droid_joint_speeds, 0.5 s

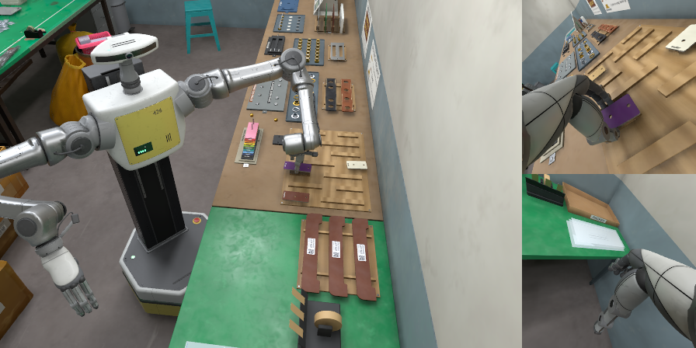R joints 7 97 -9 135 63 -59 56, 519 -427 190, 0 0 -100, 100 0 0, 104, tips 9 -10 133, 25 112 135, 7 113 135, -11 113 131. L joints 68 88 -92 108 -100 96 -14, 394 502 40, 0 0 -100, 65 -76 0, 45, tips 13 -19 134, 26 -81 135, 7 -81 135, -11 -44 66. Torso joints 656. Base. Camera 1272 -376 1139, -58 45 -68, 62 78 -2

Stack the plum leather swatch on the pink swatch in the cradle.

[0.01, 0.00, -0.01, 0.00, 0.00, 0.00, 0.00, 0.00, 0.000, 0.000, 0.000, 0.000, 0.000, 0.000, 0.000, 0.000, 0.000, 0.000, 0.000, 0.000, -0.01, 0.53, 0.09, 0.30, 0.55, 0.12, 0.57, 0.71, 0.000, 0.000, 0.000, 0.000, 0.000, 0.000, 0.000, 0.000, 0.000, 0.000, -0.002, -0.008, 0.000, 0.000, 0.000, 0.000]
